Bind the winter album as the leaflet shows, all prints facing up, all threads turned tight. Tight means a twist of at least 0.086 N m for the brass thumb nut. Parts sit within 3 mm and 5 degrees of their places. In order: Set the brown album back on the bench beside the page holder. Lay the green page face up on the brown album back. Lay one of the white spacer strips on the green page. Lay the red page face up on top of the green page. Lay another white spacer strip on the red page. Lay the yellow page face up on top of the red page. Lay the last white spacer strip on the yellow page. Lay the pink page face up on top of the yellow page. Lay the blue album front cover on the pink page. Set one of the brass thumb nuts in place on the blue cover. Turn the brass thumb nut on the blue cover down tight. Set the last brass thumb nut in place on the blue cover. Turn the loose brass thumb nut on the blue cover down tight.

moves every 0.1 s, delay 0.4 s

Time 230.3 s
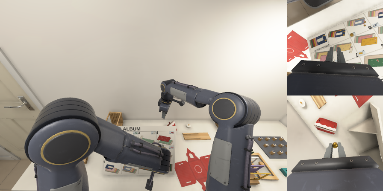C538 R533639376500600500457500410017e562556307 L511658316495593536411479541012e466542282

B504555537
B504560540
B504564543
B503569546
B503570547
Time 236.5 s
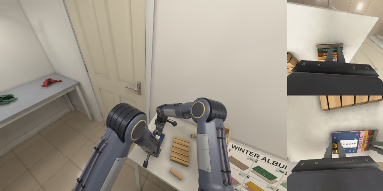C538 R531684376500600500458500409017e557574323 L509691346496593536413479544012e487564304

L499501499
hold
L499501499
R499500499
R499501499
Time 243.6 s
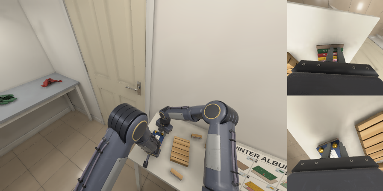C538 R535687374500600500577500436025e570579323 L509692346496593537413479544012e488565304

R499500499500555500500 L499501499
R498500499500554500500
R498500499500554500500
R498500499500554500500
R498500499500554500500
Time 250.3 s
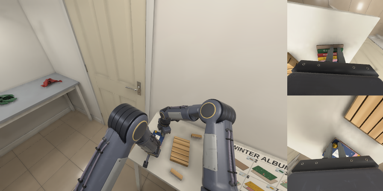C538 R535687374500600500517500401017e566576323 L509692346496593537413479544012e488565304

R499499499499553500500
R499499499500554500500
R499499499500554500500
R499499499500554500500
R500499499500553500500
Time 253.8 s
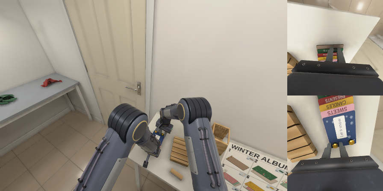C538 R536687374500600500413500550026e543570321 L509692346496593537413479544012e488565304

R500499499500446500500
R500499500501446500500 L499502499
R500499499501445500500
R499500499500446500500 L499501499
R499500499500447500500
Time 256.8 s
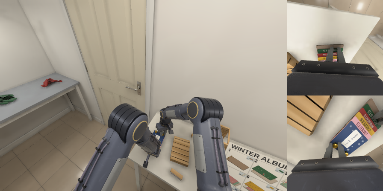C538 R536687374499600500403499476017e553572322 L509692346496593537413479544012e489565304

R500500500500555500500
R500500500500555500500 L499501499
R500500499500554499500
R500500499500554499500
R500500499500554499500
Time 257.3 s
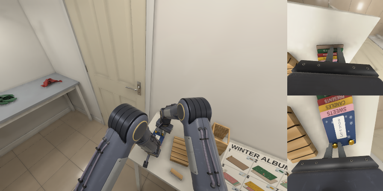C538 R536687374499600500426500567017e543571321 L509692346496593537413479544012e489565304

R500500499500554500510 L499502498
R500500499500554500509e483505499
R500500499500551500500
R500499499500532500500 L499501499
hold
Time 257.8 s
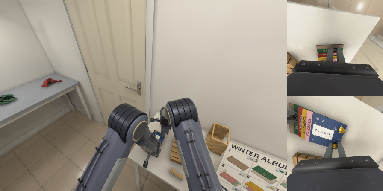C538 R536687374500600500515500599017e532571320 L509692346496593537413479544012e489565304

L499502499
hold
R499500499
L499501499
hold
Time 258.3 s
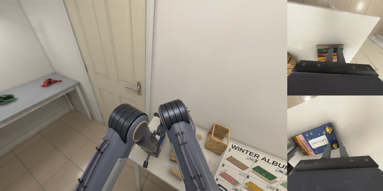C538 R536687374499600500567500574026e525573319 L509692346496593537413479544012e489565304

hold
R500499499500478499500
R500499499500456499500 L499502498
R500499500500447500500
R500499500500446500500
R500499499500447500500
R499499499500446500500
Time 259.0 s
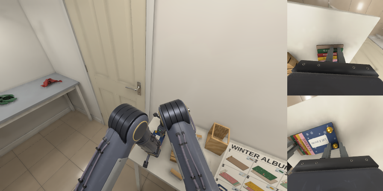C538 R536688373500600500558500581026e526573319 L509692346496593537413479544012e489565304

R499499499500446500500 L499501499
R500499499500447500500
R500499499500447500500
R500500499500446500500 L499502499
R500499499500446500500
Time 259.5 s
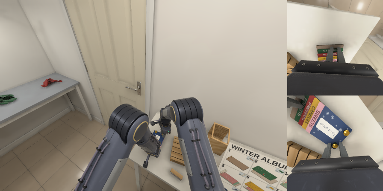C538 R536687374500600500474500596026e537571320 L509692346496593537413479544012e489565304

R499499499500447500500
R499499499500447500500 L499501499
R500500499500445500500
R500499499500447500500
R499499499500447500500
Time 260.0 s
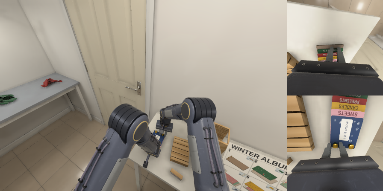C538 R536688374500600500405500531026e548571322 L509692346496593537413479544012e489565304

R499499500500447500500
R500500499500445500500
R500500499501445500500
R499499499501446500500
R499499499500447500500
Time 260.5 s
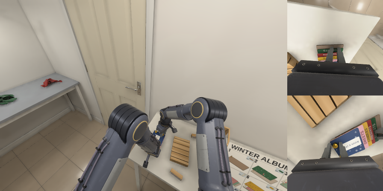C538 R536687374500600500428500431026e558573322 L509692346496593537413479544012e489565304

R499500499500447500500
R500500499500446500500
R500499499500445500474
R499499499501446500500
R499499499501453500500
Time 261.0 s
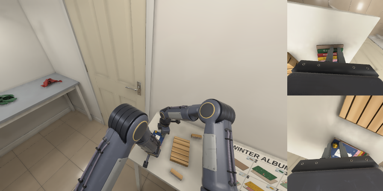C538 R536687374500600500508500400026e567577323 L509692346496593537413479544012e489565304

R499500499500489500500
R500500499500530500500
R499500499500550500500 L499502499
R499500499500555500500
R499500499500554500500
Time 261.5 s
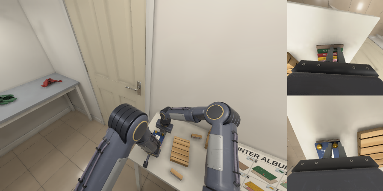C538 R536687374499600500588501452019e574581324 L509692346496593537413479544012e488565304

R499500499499555500500
R499500499499553500500 L499501499
R499500499500554500500
R499500499500555500500
R499500499500554500500
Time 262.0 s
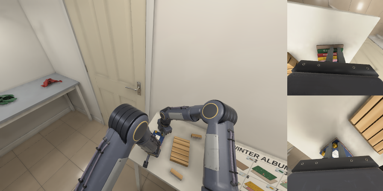C538 R536687374500600501535501406017e568577323 L509692346496593537413479544011e489565304

R499500499500554500500
R499500499500553500500
R499500499499554500500
R499500499499554500500
R500500499500555500500
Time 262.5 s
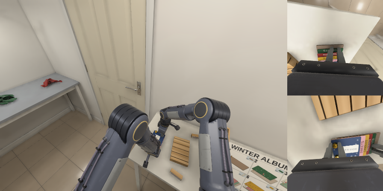C538 R536687374500600500441500419017e559573323 L509692346496593537413479544012e489565304

R500500499500555500500
R500500499500553500500
R500500499500554500500
R500500499500554500500
R500500499500554500500
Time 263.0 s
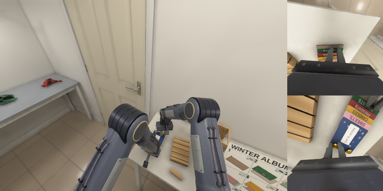C538 R536688374500600500400500505017e549571322 L509692346496593537413479544012e489565304

R500500499500554500500
R500500499500555499500
R500500499500554499500
R500500499500554500510
R500500499500554500509
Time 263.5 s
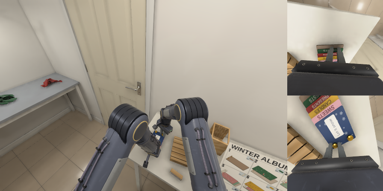C538 R536688374499600500448500585017e539571321 L509692346496593537413479544012e489565304

R500500499500551500500
R500499499500532500500
R500499499500511500500
hold
R499500499
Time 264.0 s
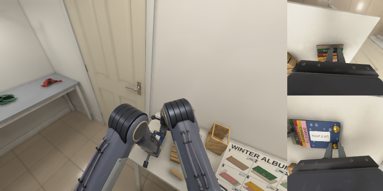C538 R536688374499600500534500594017e528572319 L509692346496593537413479544012e489565304

hold
R499499499500500500500 L499502498
hold
hold
hold
R500500499500478499500
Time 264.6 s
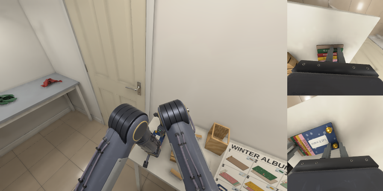C538 R536688374500600500567500574026e525573319 L509692346496593537413479544012e489565304

R500500499500456499500
R500499500500446500500
R500499500500447500500
R500499499500446500500 L499501499
R500499499500445500500
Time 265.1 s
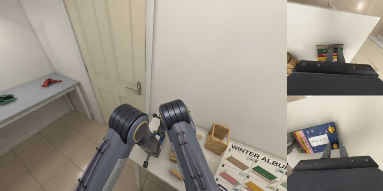C538 R536688373500600500550500587026e526573319 L509692346496593537413479544012e489565304

R500499499500446500500
R500499499500446500500 L499502499
R500499499500446500500
R499500499500446500500
R499499500500446500500
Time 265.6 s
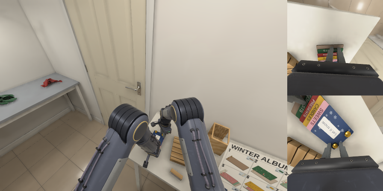C538 R536688373500600500455500590026e537571320 L509692346496593537413479544012e489565304

R500499500500447500500 L499501498
R500499499500447500500
R500499498500446500500
R499499498500445500500 L499502499
R499499499500447500500
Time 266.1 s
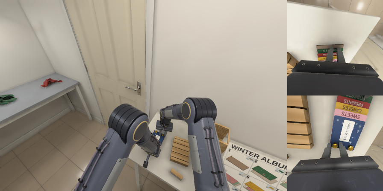C538 R536688374500600500401500512026e547571322 L509692346496593537413479544012e489565304

R499500500500446500500
R500500499500447500500 L499501499
R500500499500447500500
R500499499501445500500
R500499499501446500500
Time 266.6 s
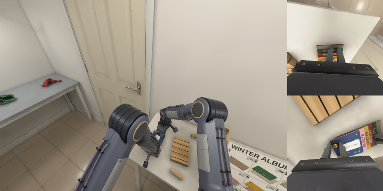C538 R536688374500600500436500424026e557573323 L509692346496593537413479544012e489565304

R499499499500447500500
R499499499500447500500
R499499499500446500474
R500500499500445500500 L499502499
R499500499500454500500
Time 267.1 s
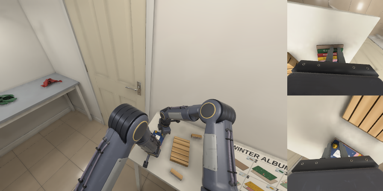C538 R536688374500600500528500404026e566577323 L509692346496593537413479544012e489565304

R499499499500490500500
R499499499500529500500 L499501499
R500499499500550500500
R500499499500553500500e489493499
R500499499500552499500
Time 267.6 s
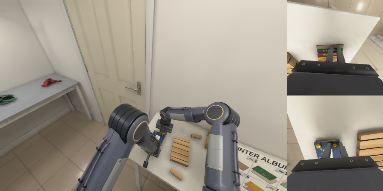C538 R536688373500600500591500458026e574582324 L509692346496593537413479544011e489565304

R500499499500554499500
R500499499500553500500
R499499499500554500500
R499499499500553500500
R499499499500553500500
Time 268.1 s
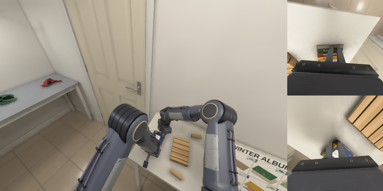C538 R536688373500600500528500404016e568578323 L509692346496593537413479544012e488565304

R499499499500553500500
R499499499500553500500
R499499499499554500500
R499499499499554500500
R499499499500552500500
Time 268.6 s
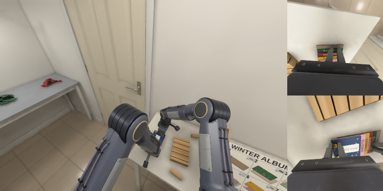C538 R536688373500600500437500422016e560574323 L509692346496593537413479544012e489565304

R499499499500553500500
R499499499500552500500
R499499499500552500500
R499499499500545500500
R499499499500538500500
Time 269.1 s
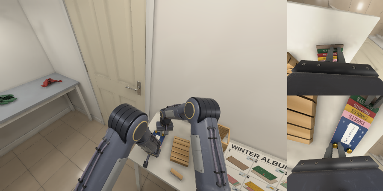C538 R536688373500600500400500508016e550571322 L509692346496593537413479544012e489565304

R499499499500528500500
R499499499500520500500
R500499499500515500500
R500499499500512500500
R500499499500507500500
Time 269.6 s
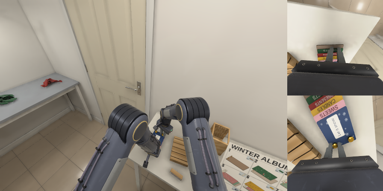C538 R536688373500600500438500578017e541571321 L509692346496593537413479544012e489565304

hold
hold
R499499500501501500510
R499499500501501500509
hold
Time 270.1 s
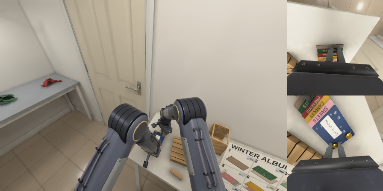C538 R536688373500600500455500589017e539571321 L509692346496593537413479544012e489565304

R499499500500500500500 L499502498
hold
hold
hold
hold
R499479496 L499480497
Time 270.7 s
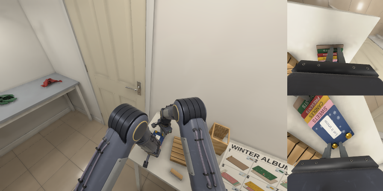C538 R536688374500600500455500589026e538571321 L509692346496593537413479544011e489565304

R498459494500500500540 L499458494500500500540
R495448492500500500540 L499444489500500500540
R495450491500500500540 L498446482500500500540
R496458492500500499540 L497458475500500500540
R497466494500500499540 L497472470500500500540
R497476495500500500533 L497486472500500500538
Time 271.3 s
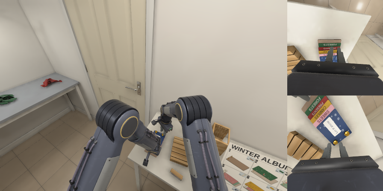C538 R535677372499600500455500589026e539565316 L509681344496593537413479544012e482559302

R499485497 L498495480
R500494498 L499500491
hold
R499499499 L499500499
hold
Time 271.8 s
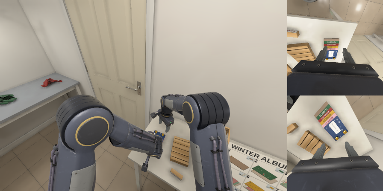C538 R533658369500600501455499589066e540554306 L508664332497593537413479544052e469546291

hold
hold
hold
hold
hold
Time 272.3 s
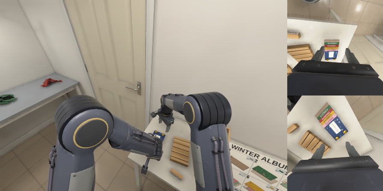C538 R533658369500600500455500589070e540554305 L508664331496593537412479544069e469546289

hold
hold
hold
hold
hold
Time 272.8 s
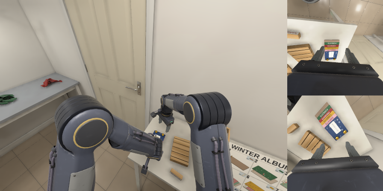C538 R533658369500600500455500589070e540554305 L508664331496593537413479544069e469546289

done
